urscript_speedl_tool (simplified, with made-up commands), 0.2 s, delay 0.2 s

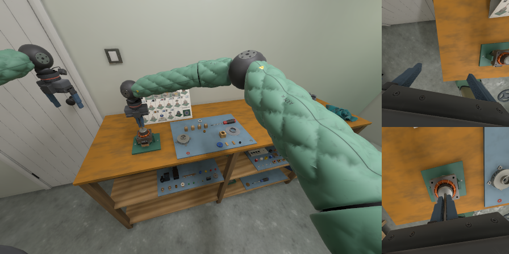R -281 450 575, 0 100 0, 97 0 24, 8. L -596 312 553, 0 100 0, 100 0 -7, 110. Camera 1461, 0 63 78, 100 -1 0

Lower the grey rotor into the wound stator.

right: speedl(in_tool([0.001, 0.000, 0.023, 0.00, 0.00, 0.00]), a=5)
right: rq_move(255)
left: speedl(in_tool([0.000, 0.000, 0.000, 0.00, 0.00, 0.00]), a=5)
left: rq_move(0)
